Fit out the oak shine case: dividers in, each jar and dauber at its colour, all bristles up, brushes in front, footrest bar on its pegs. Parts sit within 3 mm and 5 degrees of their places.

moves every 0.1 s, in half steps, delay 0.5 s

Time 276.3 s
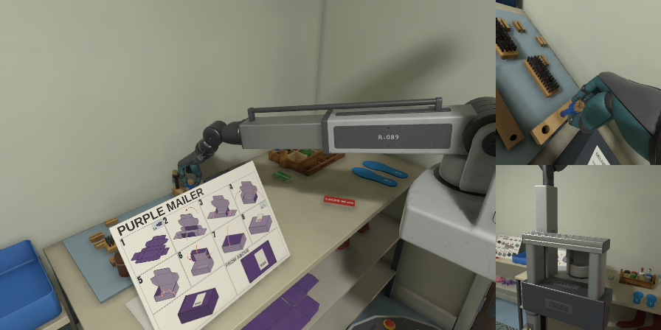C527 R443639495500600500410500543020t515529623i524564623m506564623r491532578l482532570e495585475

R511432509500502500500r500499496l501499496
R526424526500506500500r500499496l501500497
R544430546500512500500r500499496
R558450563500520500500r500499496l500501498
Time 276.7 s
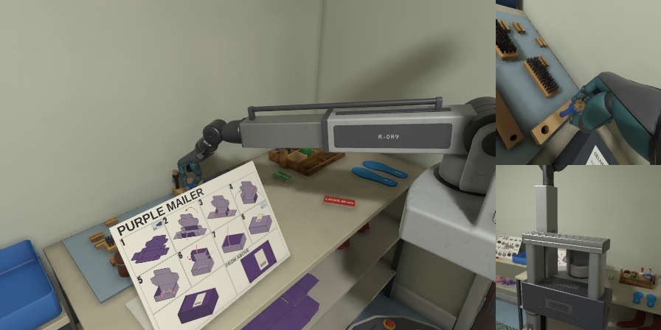C527 R443637495500600500410500543018t515530622i524564623m506563623r492530574l483531566e495583475

R567472575500522500500
R569488578500522500500r500500496l500501499
R571498579501520498500
R572504577501520498500
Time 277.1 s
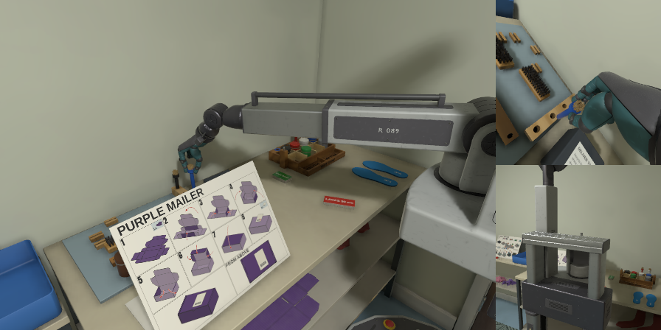C527 R447621500499600500411499546018t515530622i524564623m507563623r492529569l484530560e500568479

R571506579501522498500
R571506579503522499500m499493497r500500497
R571504579502520501500
R571504579502520501500
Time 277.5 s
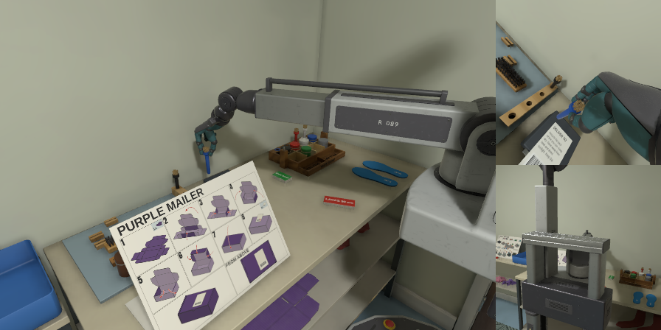C527 R459616514499600500419500558018t515530622i524564623m507563623r492528566l483531558e509565486

R571506579501522498500
R572506577501522498500
R572504577503522499500
R571504579503522499500
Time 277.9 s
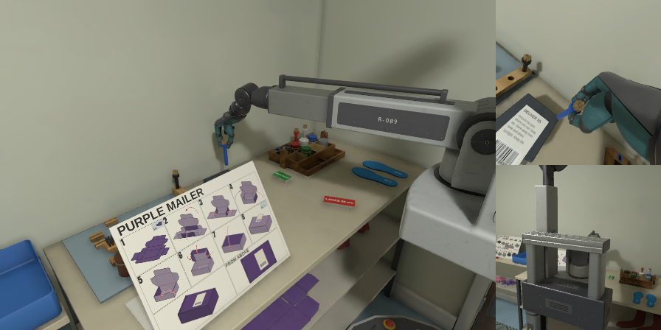C527 R477617534500600500430500572018t515530622i524564623m506563623r492528565l483531557e523565501

R571506579500520500500
R571506579500520500500
R571506579503520499500
R571508579503518499500
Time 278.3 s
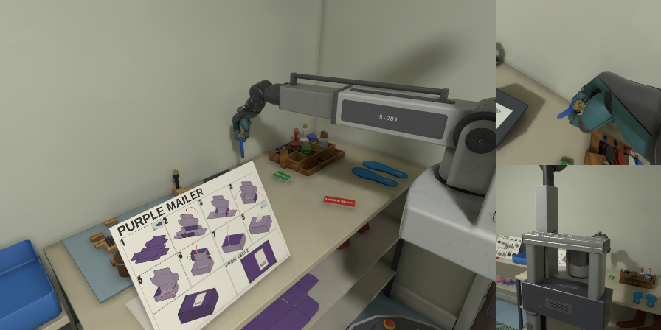C527 R490618549500600500441500581018t515530622i524564623m506563623r492528564l483531557e531566510

R570510576501516498500
R568512576501518498500
R563518567503520499500
R551522554502520501500
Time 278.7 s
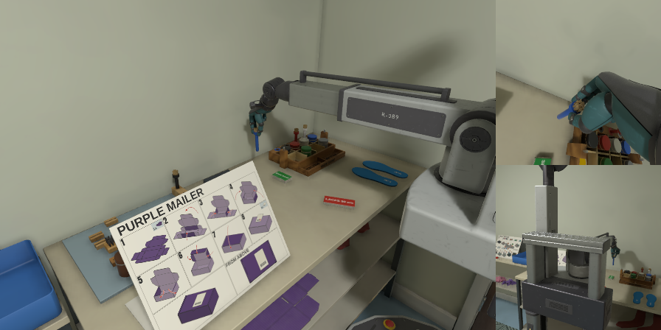C527 R506619567500600500455500589018t515530622i524564623m506563623r492528564l483531557e541567523

R534524538502516501500
R519522521
R510518506501502498500
hold
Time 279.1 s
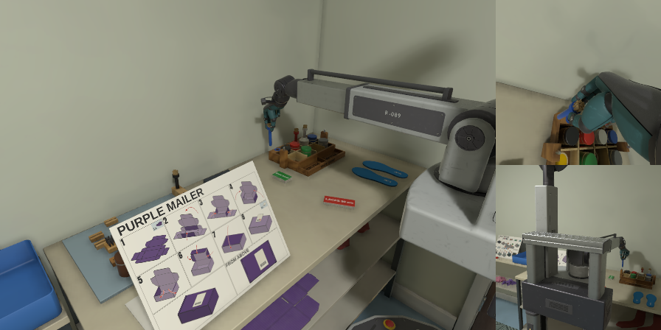C527 R521621585501600500468500595018t515530622i524564623m506563623r492528564l483531557e550569537

hold
hold
R500506500501502503500
R500512500500502504500
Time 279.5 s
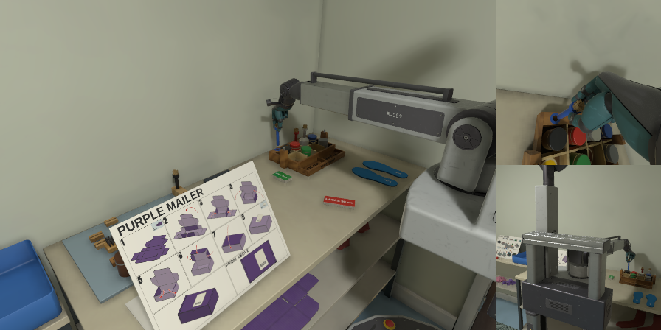C527 R529626594500600501478499598018t515530622i524564623m506563623r492528564l483531557e554573544

R503514499500500506500
R503514497
R503508499498500504500
R501502498499500502500
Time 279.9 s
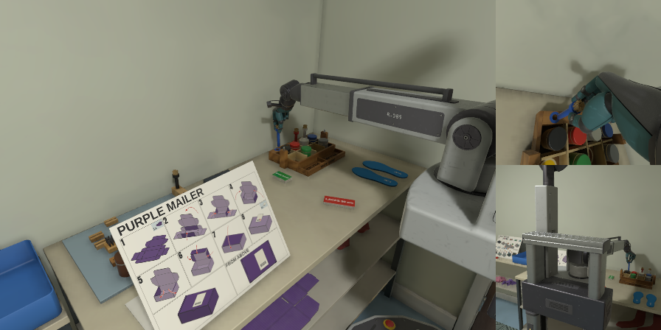C527 R529627594501600501479499598018t515530622i524564623m506563623r492528564l483531557e554574544

R503500499
hold
hold
hold
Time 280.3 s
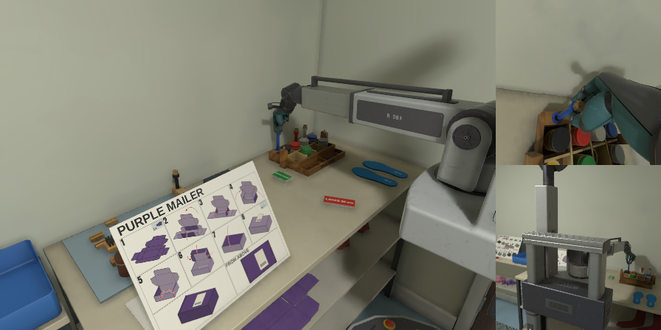C527 R529630594498600501479499598018t515530622i524564623m506563623r492528564l483531557e555577544

R502506501
R502512501
R503516499
R503520499
R501526498
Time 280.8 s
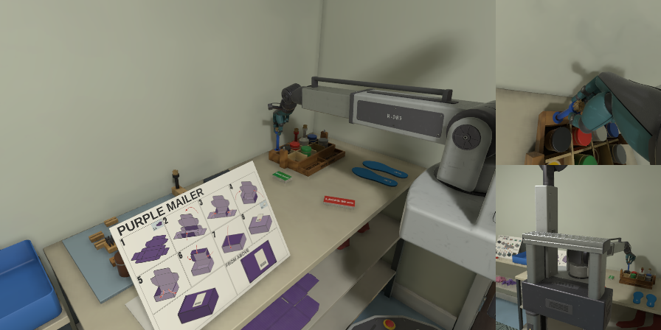C527 R529630594497600501479499598018t515530622i524564623m506563623r492528564l483531557e556577544

R501532498
R503532499
R503528499
R503516499
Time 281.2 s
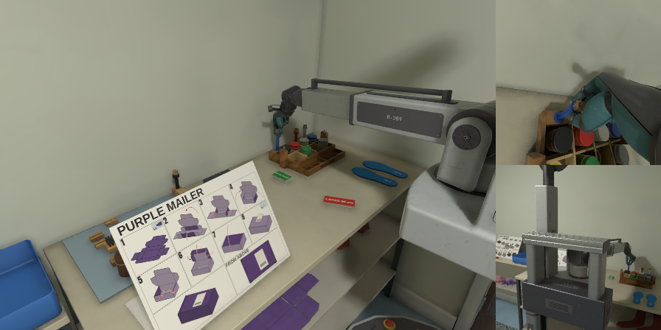C527 R529634594497600501479499598018t515530622i524564623m506563623r492528564l483531557e555580544

Rt501515495m500495498
hold
hold
Rt501508498i499495499m500498499r500500499l501500500
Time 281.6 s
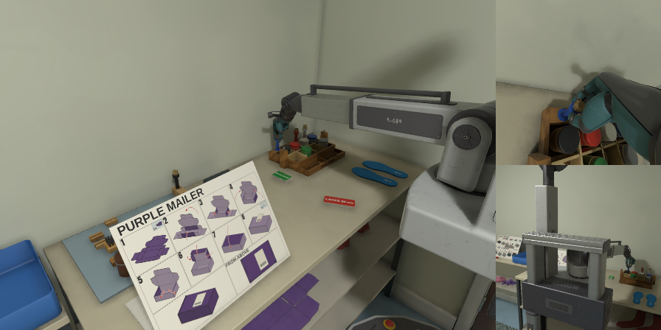C527 R529640594497600501479499598018t515530622i524564623m506563623r492528564l483531557e555586544

Rt501500500i500501500m500499500r499500500l501500500
Rt501499500m500501500r499500500l500500501
Rr500500499l500500501
Rt500499500i500501500m500501500r500500499
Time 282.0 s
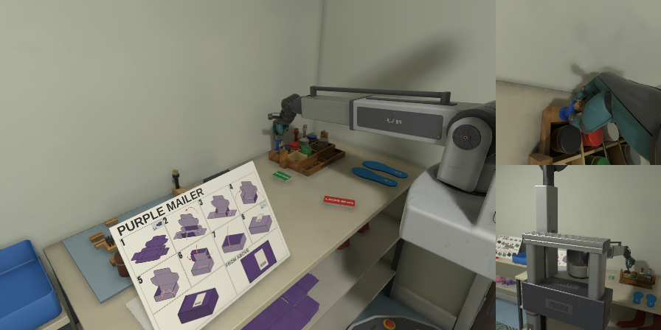C527 R529641594497600501479499598018t514530622i524564623m506562622r492528564l483531557e555586544

Rm500501500
Rt500495500i500505500m500505500r500500501
Rt500493500i500507500m500508500r500501506l500500502
Rt500495500l500500509
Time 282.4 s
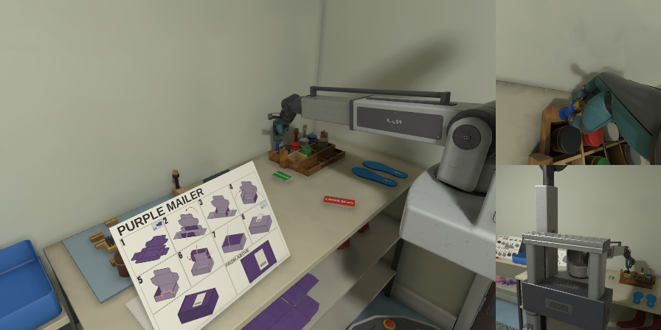C527 R529641594497600501479499598021t515528622i524566623m506563622r492528565l483531557e555586544

Rt500499500l500500506
Rr500501504l500500506
Rl500500505
R501494498i500499500m501501501r499501503
R501482498r499501503
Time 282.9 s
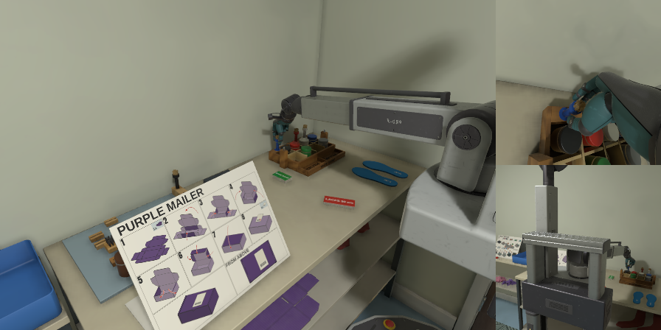C527 R529641594497600501479499598034t514522622i524572623m506571622r492529569l483531560e555586544

R503466497m500501500r499501503l500501502
R508450492l500501502
R515442485500502500500l500501502
R526442474500510500500r500500501l500501502
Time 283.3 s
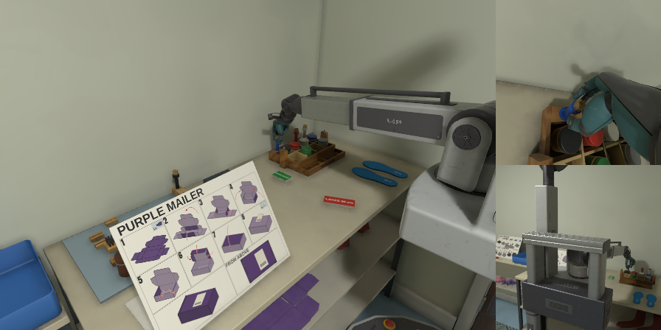C527 R529641594497600501479499598035t514523622i524573623m506572623r492530574l482530567e555586544

R532452464500522500500
R536468461500530500500
R541484454499534497500
R549494444499536497500
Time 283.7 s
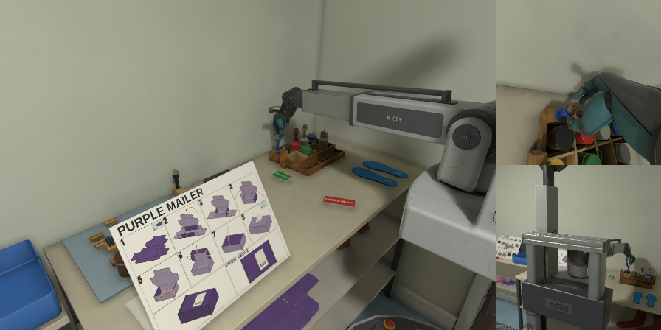C527 R530632593497600501480499598035t514523622i524572623m506573623r491531577l482531569e556580543

R554500438499536497500
R554506438499536497500
R545510449499532497500
R530512465499528497500
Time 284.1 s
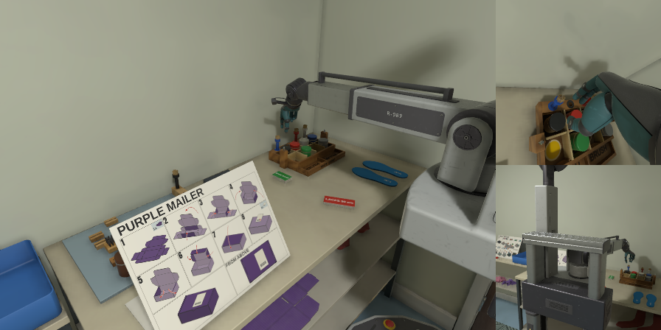C527 R538623584497600501501499600035t514523622i524572623m506573623r491531579l482532570e559571532

R517514479498520499500
R512514487498512499500
R508512492
hold
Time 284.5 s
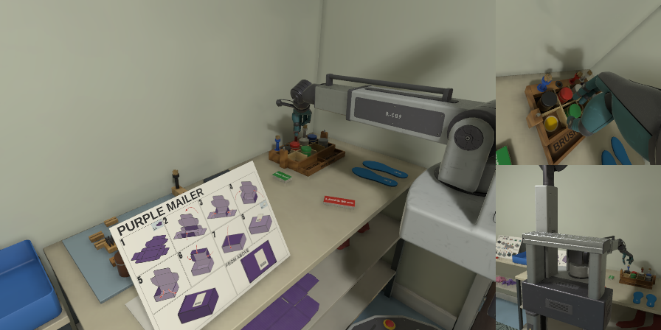C527 R548623572498600501524499597035t514523622i524572623m506573623r491531579l482532570e562571522

hold
hold
B500501500
B500504500
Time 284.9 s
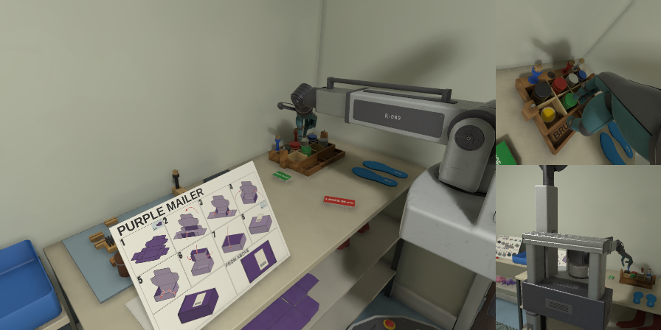C527 R552626568499600501537500593035t514523622i524572623m506573623r491531579l482532570e562573518

B500510500
R501500498 B500515500
B499520500
B499525500
B499530501
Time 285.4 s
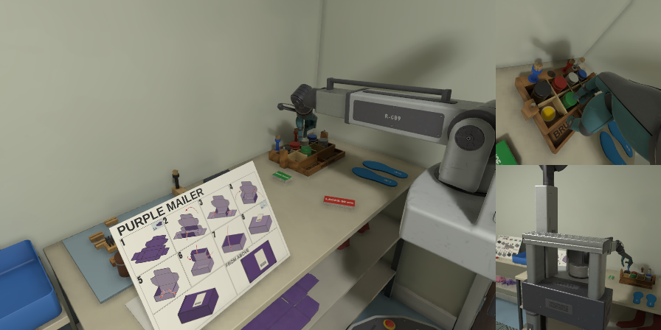C527 R552626568499600501537500593035t514523622i524572623m506573623r491531579l482532570e562573517

B499534501
B499539500
B500543500
B500547500
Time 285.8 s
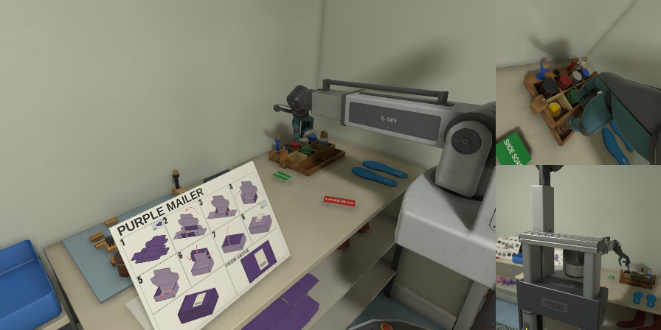C527 R547626562499600501537500593035t514523622i524572623m506573623r491531579l482532570e558573513

B499551500
B498555500
B498560502
B499562500
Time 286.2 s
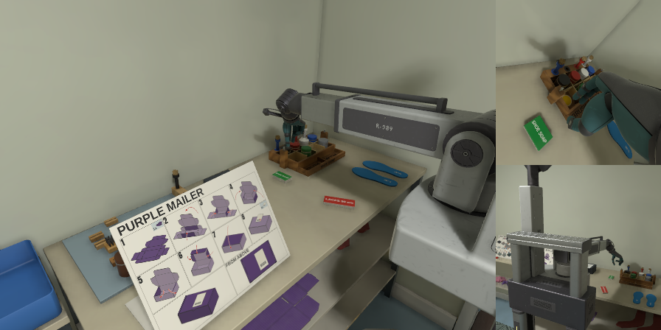C527 R535626551499600501536500593035t514523622i524572623m506573623r491531579l482532570e545575505

B500564499
B499565500
B498565500
B498566500
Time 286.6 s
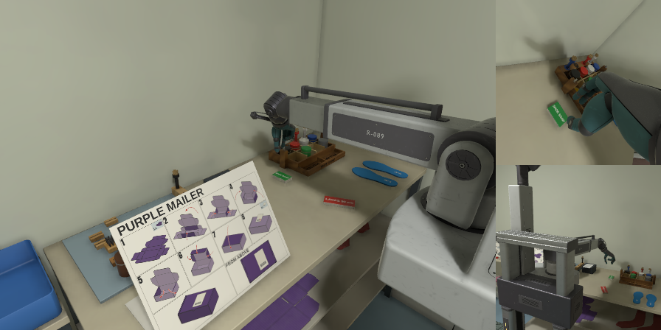C527 R521625536498600500537501593035t514523622i524572623m506573623r491531579l482532570e528575490

B499568500
B499569499
B500572497
B498570501
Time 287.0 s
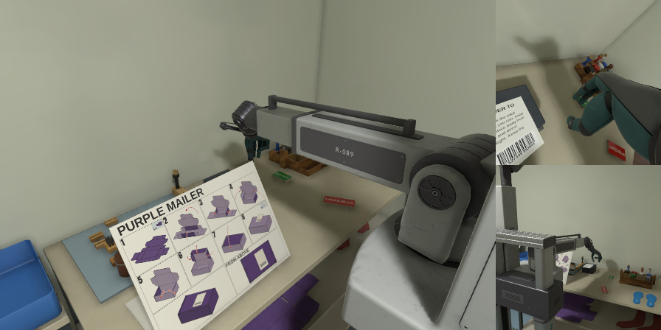C527 R497626515499600501536500593035t514523622i524572623m506573623r491531579l482532570e504575470

B498568502
B498566501
B498565500
B499564500
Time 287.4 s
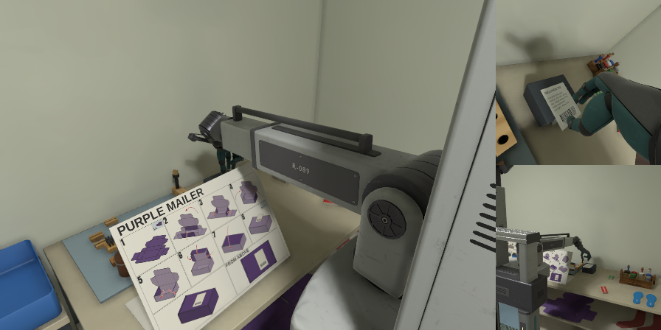C527 R474627496499600500536500593035t514523622i524572623m506573623r491531579l482532570e484575448

B499564502
B499562502
B499556500
B499552499
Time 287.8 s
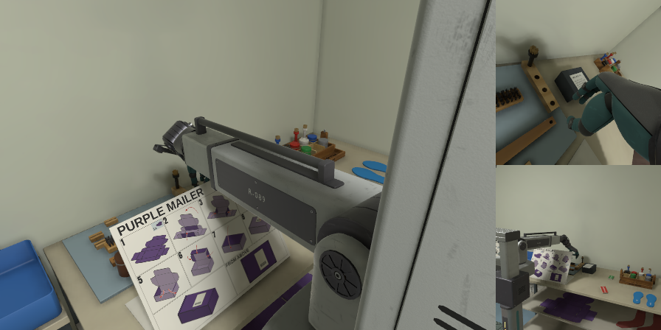C527 R453626473499600500536500593035t514523622i524572623m506573623r491531579l482532570e463574425

B499549500
B499546500
B499542500
B499538500
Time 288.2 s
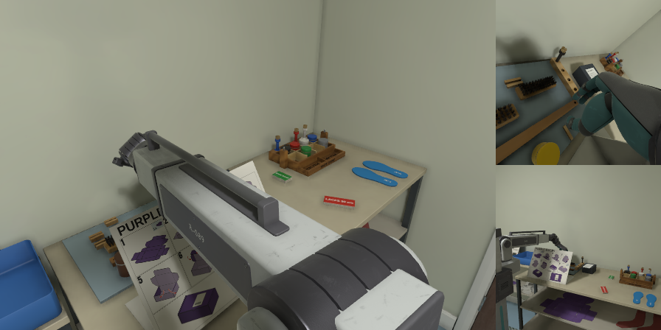C527 R430626452499600501536500593035t514523622i524572623m506573623r491531579l482532570e439575404

B499533500
B499528500
B500524500
B500519500
